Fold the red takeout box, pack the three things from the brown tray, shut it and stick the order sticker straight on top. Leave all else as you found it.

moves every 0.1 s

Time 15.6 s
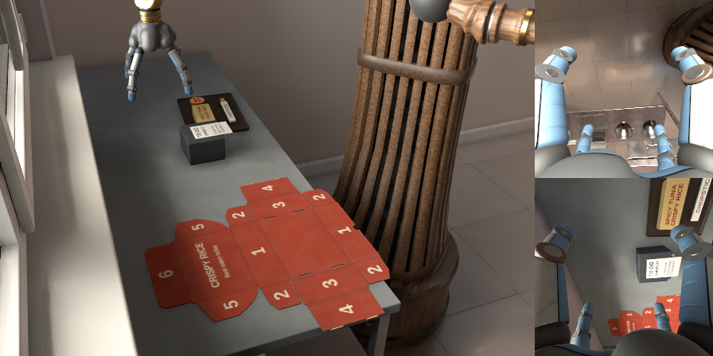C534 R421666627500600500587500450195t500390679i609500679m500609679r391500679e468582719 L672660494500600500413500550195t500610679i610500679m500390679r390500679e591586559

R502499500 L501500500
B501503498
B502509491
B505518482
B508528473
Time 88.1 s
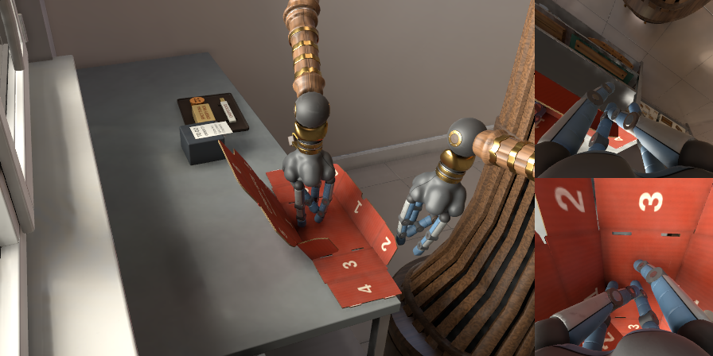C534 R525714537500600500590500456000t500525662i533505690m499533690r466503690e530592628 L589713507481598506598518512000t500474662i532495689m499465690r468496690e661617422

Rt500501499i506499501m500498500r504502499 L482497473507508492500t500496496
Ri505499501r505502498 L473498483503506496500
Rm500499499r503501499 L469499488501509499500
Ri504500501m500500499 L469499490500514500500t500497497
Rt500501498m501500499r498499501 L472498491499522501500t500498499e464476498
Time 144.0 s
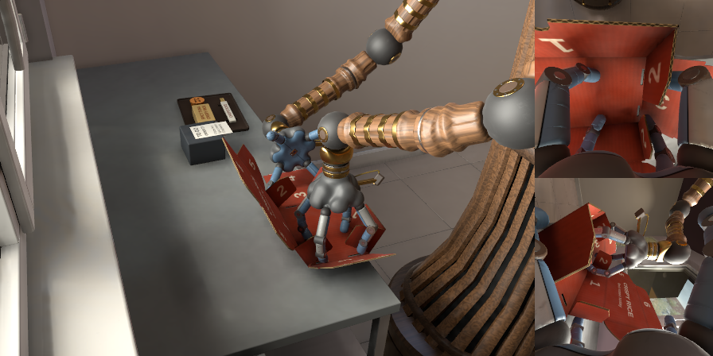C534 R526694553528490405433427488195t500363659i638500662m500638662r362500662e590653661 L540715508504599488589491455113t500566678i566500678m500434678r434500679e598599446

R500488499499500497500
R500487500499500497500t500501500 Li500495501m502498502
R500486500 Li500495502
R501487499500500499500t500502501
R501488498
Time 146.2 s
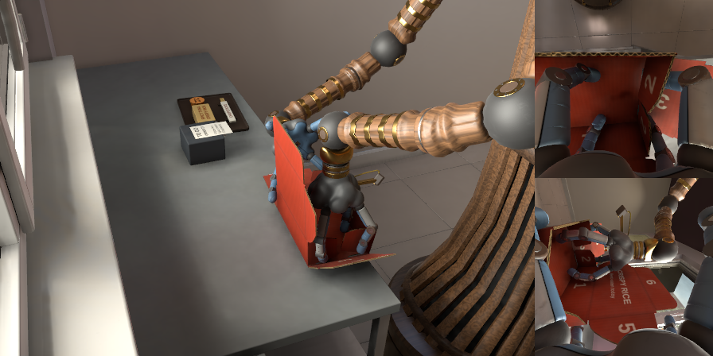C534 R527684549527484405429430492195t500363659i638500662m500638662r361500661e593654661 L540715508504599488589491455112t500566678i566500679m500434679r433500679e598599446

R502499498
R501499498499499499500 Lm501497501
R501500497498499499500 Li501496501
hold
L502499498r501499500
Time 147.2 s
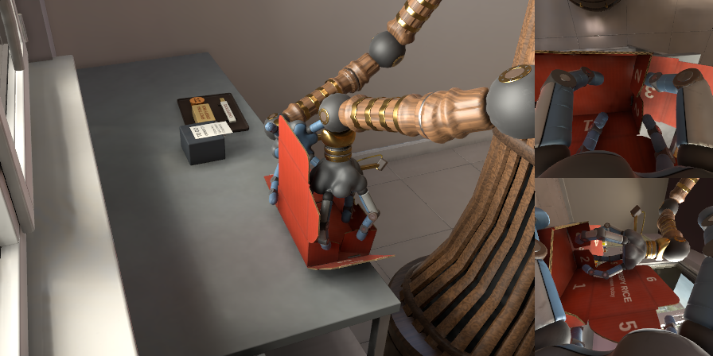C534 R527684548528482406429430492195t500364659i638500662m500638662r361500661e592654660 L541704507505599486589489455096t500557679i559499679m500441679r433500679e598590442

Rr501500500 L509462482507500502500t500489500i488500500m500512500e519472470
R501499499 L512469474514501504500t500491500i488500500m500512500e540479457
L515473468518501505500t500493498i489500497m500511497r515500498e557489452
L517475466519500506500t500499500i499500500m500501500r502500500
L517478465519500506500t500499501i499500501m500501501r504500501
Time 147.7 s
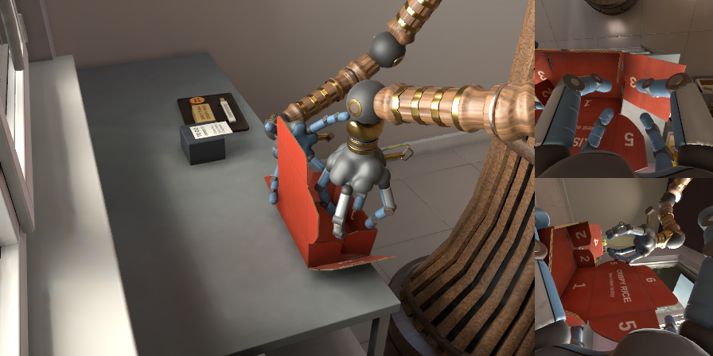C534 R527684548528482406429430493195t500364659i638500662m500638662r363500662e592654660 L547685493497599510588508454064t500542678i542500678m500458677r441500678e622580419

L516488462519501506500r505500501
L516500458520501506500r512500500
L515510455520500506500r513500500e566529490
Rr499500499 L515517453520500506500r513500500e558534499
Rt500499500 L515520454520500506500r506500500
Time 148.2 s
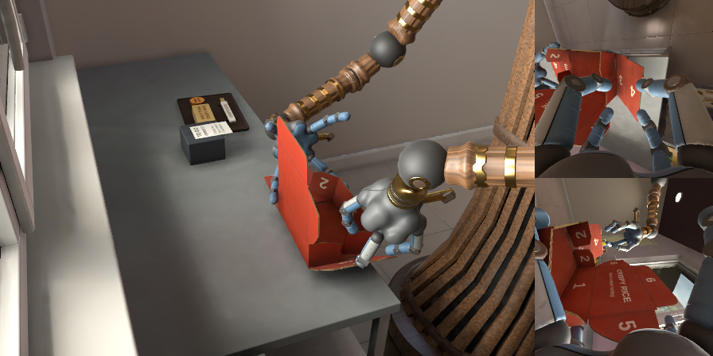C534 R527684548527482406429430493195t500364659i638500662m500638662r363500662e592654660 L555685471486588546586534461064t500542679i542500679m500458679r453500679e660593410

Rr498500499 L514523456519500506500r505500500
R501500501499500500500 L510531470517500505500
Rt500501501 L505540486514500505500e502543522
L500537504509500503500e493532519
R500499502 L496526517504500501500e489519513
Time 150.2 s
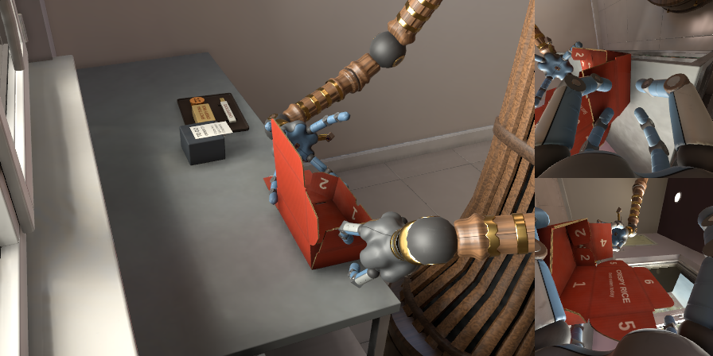C534 R527684548527481406429430493195t500363659i638500662m500638662r362500662e592654660 L553696478479569570582551474064t500542679i542500679m500458679r458500679e667615420

hold
R501499501
hold
L500498504
L499496512499499500500
L497494520498499500500
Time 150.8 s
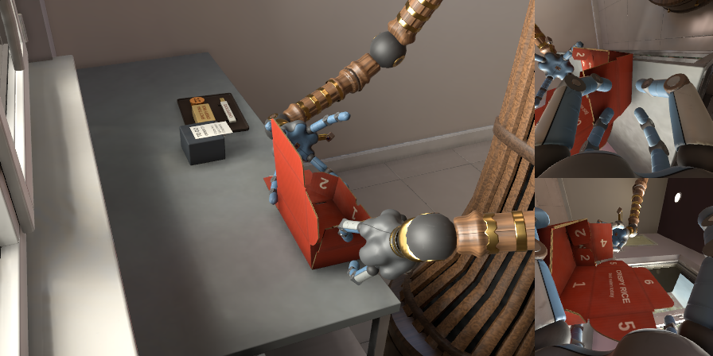C534 R527684549527481406429430493195t500363659i638500662m500638662r362500661e592654660 L553696479479569569582551474064t500542679i542500679m500458679r458500679e667615420

L496493524497499499500e489493497
L495495525497499499500e485492497
L494499523497500499500m501500500
Rr500501500 L493503522497500499500
L492506521496500499500
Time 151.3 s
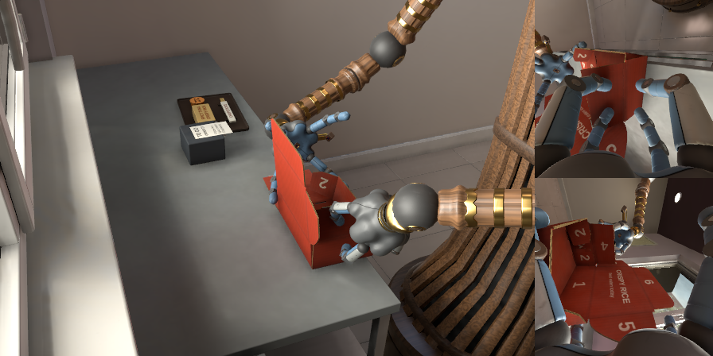C534 R527684549527482406429430493195t500363659i638500662m500638662r361500661e592654660 L549695492479573565583548473064t500542679i542500679m500458679r458500679e660612419

L493508519494500499500
Rr501499500 L495510515491500498500i501500500
L497511511488500496500e468482498
L498510509486500495500i501499500m500499500e463477498
L498507507485500495500
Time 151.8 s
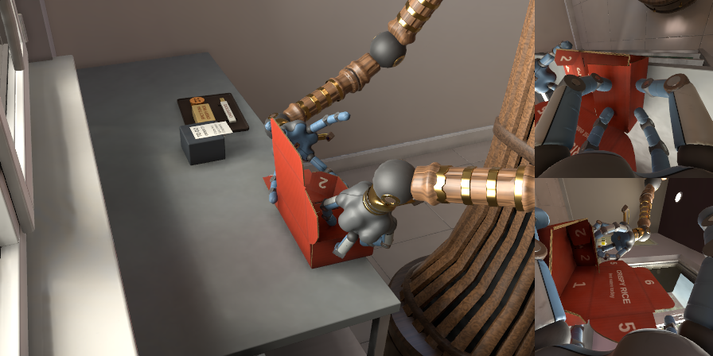C534 R527684549527482406429430493195t500363659i638500662m500638662r363500662e593654660 L546700499484585551586537464063t500542679i542500679m501459678r458500679e645605419

Rr499499499 L499505506484500495500
Rr498499499 L500504505487500496500m499498501
L501503502493500498500
Rr498499499 L501502500m499497501
hold
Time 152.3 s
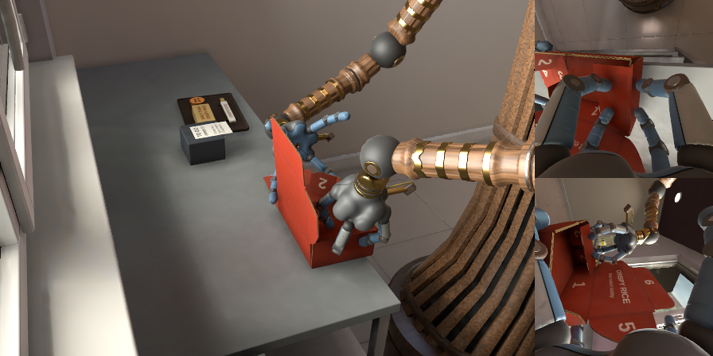C534 R527684549527481406429430493195t500364659i638500662m500638662r362500661e593655660 L546702501489593535587526459063t500542679i542499679m501459678r458500679e634599420

hold
L501504502494500498500
L500507504488500496500
L500508506486500495500i500502501m498499502
Rr501500501 L500509506486499496500e465492517
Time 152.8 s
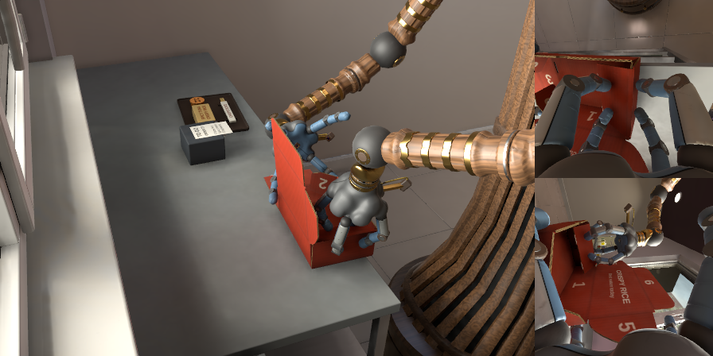C534 R528684549527482406429430493195t500364659i638500662m500638662r361500661e593655660 L546704501492596525588518456066t500542679i542499679m500457679r458500679e624596423

L501511504487500496500m499500501e466494519
L502514503487500496500m499501500
L503516503487500496500m500502499
L503515503487500496500i499500500m500503499r503500500
L503509501r506500500
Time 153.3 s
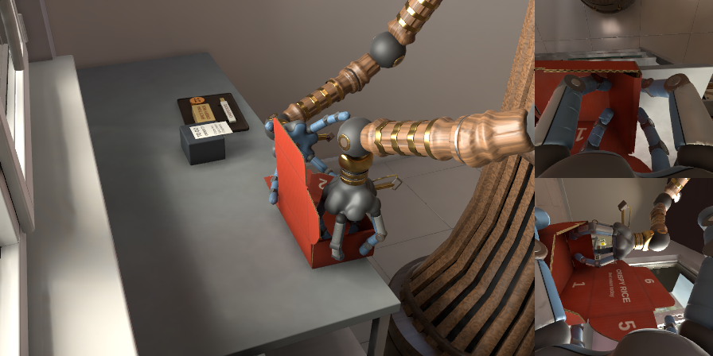C534 R527684549527481406429430493195t500364659i638500662m500638662r361500662e593654660 L546712502501600498589499455066t500542679i543500679m500457680r458500679e608595434

L503503500499501500500
L503500498501502501500t500491497i486500495m500514495r512499495
L504499497502502501500t500482492i473500488m500527488r524499488
L504499497503502501500t500476489i465500482m500534482r532499482
L504499497503503501500t500484492i476501487m500523487r525499486
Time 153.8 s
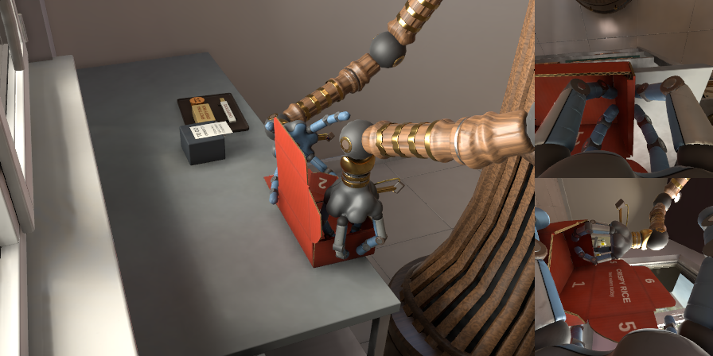C534 R528684549528481406429430493195t500364659i638500662m500638662r361500662e593654660 L548713501500600500588500452031t500528673i524497672m502477672r474504673e610595433

Rt500499500 L504499498503503501500t500487495i483504492m497517493r520495490
L503499498502502501500t500492497i490505496m496509497r514494494
L504499498502502500500t500494498i491505497m497508498r514494494
Rt500501501 L504499498502502500500t500494498i490504496m498508497r514494493
L503499498502502501500m497508496
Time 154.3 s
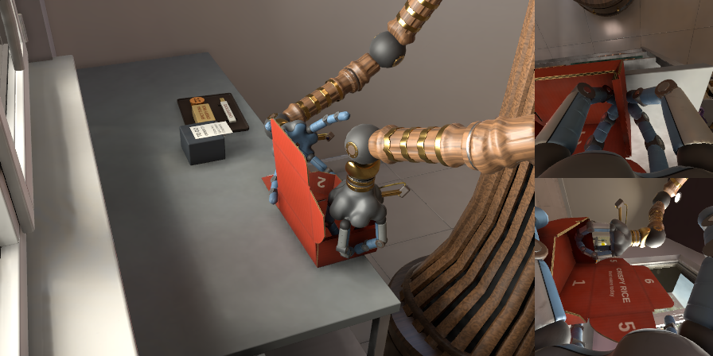C534 R527684549528481406429430493195t500362659i638500662m500638662r361500662e593654660 L549713500499600504586503448011t500517670i515498670m501487669r484504671e614595430

Rt500502500 L502499499502502501500r514493492
Lt500496498i489505494m497509495
L502500500i489506494
Lr514492491
hold
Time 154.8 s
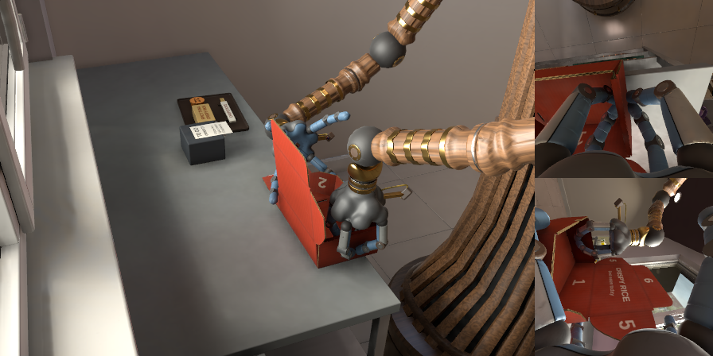C534 R527684549527481406428430493195t500364659i638500662m500638662r361500662e593654660 L550713500498600506585505447010t500517671i515498670m501487670r484504671e616595429

Li489507493m496509494r514491491
Rt500500501
hold
Rt500499501 Li489508493r514490491
L501499500
hold
Rt500501500 Lr515489491
Li489509493
Lm495509495
Lr515488490
R500499505
R497499512 Li489510493m495509494
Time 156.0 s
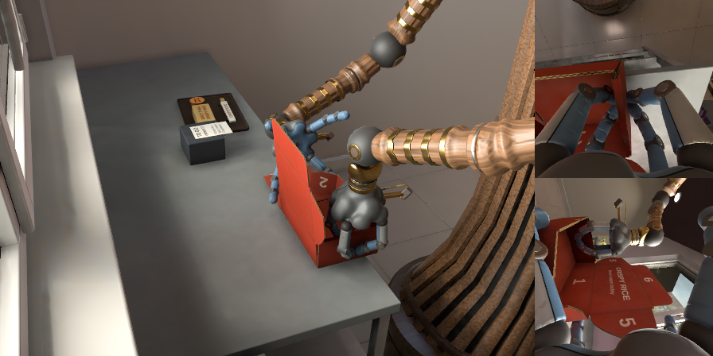C534 R527684550527481406428431493195t500363659i638500662m500638662r361500662e593654660 L550713500498600506585504447010t500517671i515498670m501487670r484504671e616595429

R494498518e493494507 Lr515487490
R493497522t500501500e492493509
R493495524504499502500e493491515
R494490527511497504500e491485527
R496488526514495505500e489480532 Li489510493m494509494
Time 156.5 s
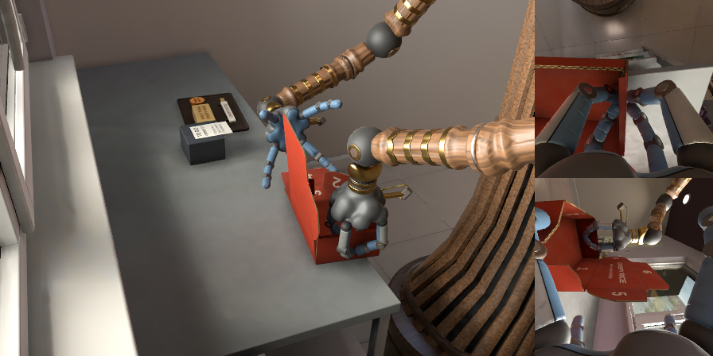C534 R523682563530493405431429484195t500364659i638500662m500638662r361500662e591650669 L550713500498600506585504447011t500517671i515499671m503486670r485502671e616595429

R497490522513496504500t500499500e488481528 L501499500m492509494
R499493514509497503500 Lt500495497
R500496506
Lm491509493
hold
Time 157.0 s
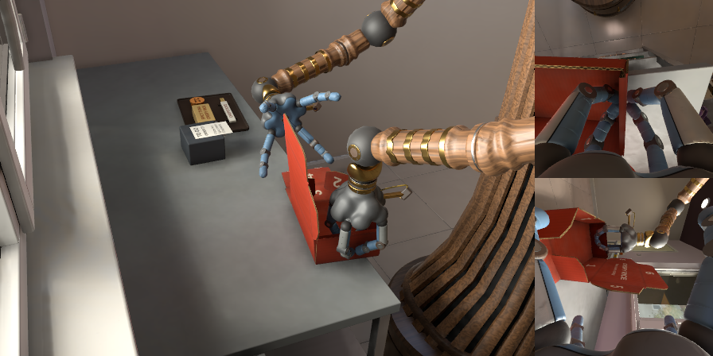C534 R522680568534504406434429474195t500363659i638500662m500638662r361500662e588644678 L550713500498600506585504447011t500517671i515499671m503486670r485502671e616595429

hold
hold
hold
R502499499 Lm490510494r514488490
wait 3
Rt500501501i499500501m500499501r502500501
Rt500508507i492500506m500492506r508500506 Lm489510494
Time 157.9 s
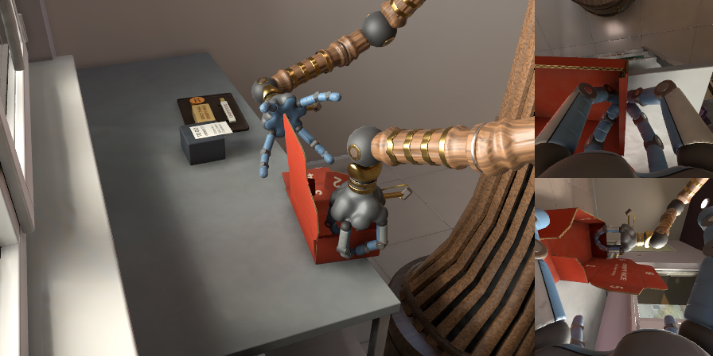C534 R522680568534504406434429474195t500363659i638500662m500638662r362500662e588644678 L550713500498600506585504447011t500517671i515499671m503486670r485502671e615595429

Rt500517514i482500512m500482512r518500512
Rt500523516i476500514m500476514r524500514
Rt500521512i479500511m500479511r521500511
Lt501495497m488510493
hold
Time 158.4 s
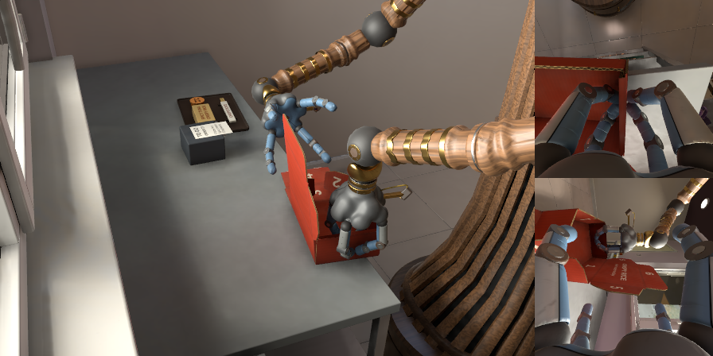C534 R522680568534504406434429474195t500392678i611500678m500611678r389500678e588644678 L550713500498600506585504447011t500517671i515499671m502486670r485502671e615595429

Rt500500501
Rt500498500
R502498500502500501500t500503500i493500501m500494501r506500501
R505497501504500502500
R507496502506500502500t500504500i494500500m500495500r506500500 Lt501495497m487510493r515488489
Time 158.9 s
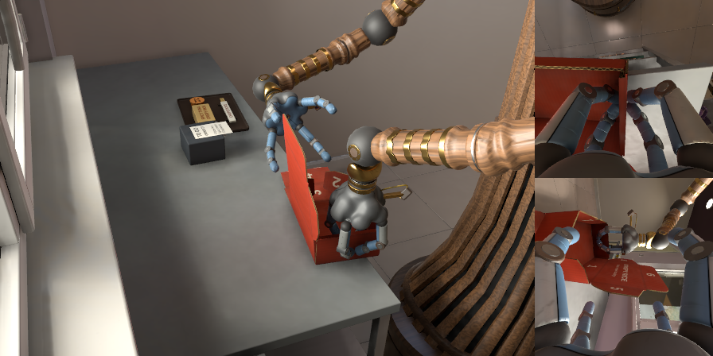C534 R523680568534508406436429471190t500395679i603500679m500605679r395500679e589644679 L550713500498600506585504447011t500517671i515499671m502486670r485502671e615595429

R509495502508499503500t500503500i495500500m500496500r504500500
R511495502510499504500t500503500i496500500m500496500r504500500
R512494502512499504500t500503500i495500500m500496500r504500500
R512495498513499505500t500503500i495500500m500496500r504500500e494482519
R512497493513499505500t500503500i496500500m500496500r504500500e490481516
